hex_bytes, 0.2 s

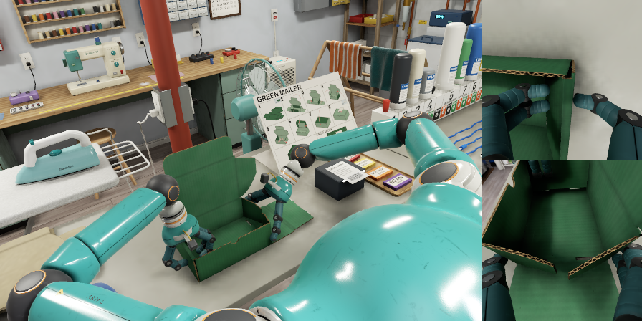R -16 644 768, -65 64 -41, -53 1 85, 126, tips 0 -85 140, 12 83 141, -12 80 143. L -179 640 629, 13 99 7, -85 15 -50, 29, tips 0 23 128, 12 -23 130, -12 -22 130. Base. Camera 674, -5 49 87, 100 9 0

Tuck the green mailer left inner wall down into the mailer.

8008008008008008000008008008008008008008008117FA7FE81E81384080C7FCCC08007F1801800800800800800800800800800
